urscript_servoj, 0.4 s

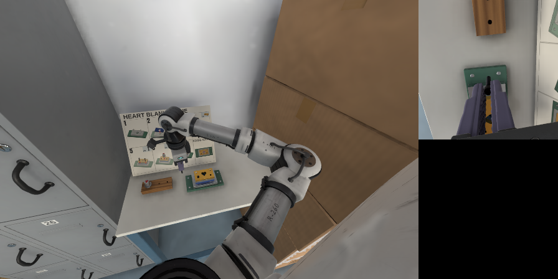R joints 77 96 -78 120 -79 96 -38, 636 -113 125, 2 0 -100, 99 -13 2, 8. Torso joints 618. Base. Camera 246 -40 571, 69 -36 -63, -47 -89 0
servoj([1.3420, 1.6833, -1.3560, 2.0978, -1.3738, 1.6829, -0.6635])
rq_move(236)
set_torso([0.618])
set_base([0.000, 0.000, 0.0000])

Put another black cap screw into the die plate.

servoj([1.4644, 1.6689, -1.3378, 2.0971, -1.3733, 1.7138, -1.5045])
rq_move(255)
